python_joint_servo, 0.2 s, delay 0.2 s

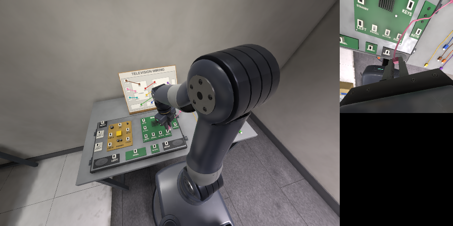R joints -13 16 109 -4 64 -21, 349 53 179, -13 -9 -99, 58 -81 0, 15. Torso joints 502. Base. Head -15 51. Camera 13 134 722, 61 -16 -78, -26 -97 0
arm.servo_j([-0.226, 0.272, 1.907, -0.067, 1.117, -0.359])
arm.gripper.move(0.015)
torso.move(0.502)
base.move(0.000, 0.000, 0.000)
head.move(-0.262, 0.889)

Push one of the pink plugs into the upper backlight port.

arm.servo_j([-0.332, 0.404, 1.725, 0.061, 0.945, -0.570])
arm.gripper.move(0.000)
head.move(-0.261, 0.888)
